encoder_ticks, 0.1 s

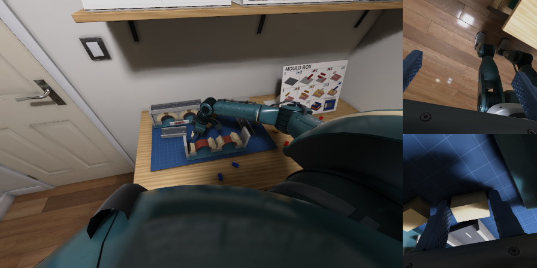R joints 52 42 -70 81 71 -61 158, 528 -209 850, 18 27 -95, -83 56 0, 46. L joints 147 75 -121 130 -64 101 -127, 300 301 1193, 0 0 -100, 0 -100 0, 110. Torso joints 485. Base. Head -26 50. Camera 98 -34 1409, 57 -28 -77, -44 -90 0
2637,2529,1247,2967,2856,1356,3845,46,3723,2906,675,3524,1323,3197,605,110,485,0,0,2048,1748,2619

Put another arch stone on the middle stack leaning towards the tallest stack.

2637,2529,1247,2967,2856,1356,3845,35,3724,2906,675,3524,1323,3197,605,110,485,0,0,2048,1748,2618
